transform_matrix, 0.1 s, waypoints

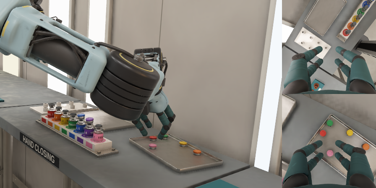R 551 -218 56, 39 18 -90, 39 -92 -1, 31, tips 19 -24 131, 19 23 131, -19 24 132, -19 -23 131. L 478 263 205, 12 -23 -97, -87 -50 1, 31, tips 19 24 131, 19 -24 131, -19 -24 131, -19 24 131. Base. Camera -165 -859 332, 70 69 -18, 71 -70 7
right matrix: 0.830 0.394 0.395 0.551 0.352 -0.919 0.176 -0.218 0.432 -0.007 -0.902 0.056; gripper: 0.031; thumb: 0.019 -0.024 0.131; index: 0.019 0.023 0.131; middle: -0.019 0.024 0.132; ring: -0.019 -0.023 0.131
left matrix: 0.483 -0.867 0.123 0.478 -0.836 -0.498 -0.230 0.263 0.261 0.008 -0.965 0.205; gripper: 0.031; thumb: 0.019 0.024 0.131; index: 0.019 -0.024 0.131; middle: -0.019 -0.024 0.131; ring: -0.019 0.024 0.131
base: 0.000 0.000 0.000

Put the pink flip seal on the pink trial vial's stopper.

right matrix: 0.826 0.401 0.395 0.552 0.360 -0.916 0.177 -0.220 0.433 -0.003 -0.901 0.050; thumb: 0.019 -0.023 0.132; index: 0.019 0.024 0.131; middle: -0.019 0.024 0.131
left matrix: 0.483 -0.866 0.129 0.478 -0.839 -0.500 -0.217 0.264 0.252 -0.003 -0.968 0.205
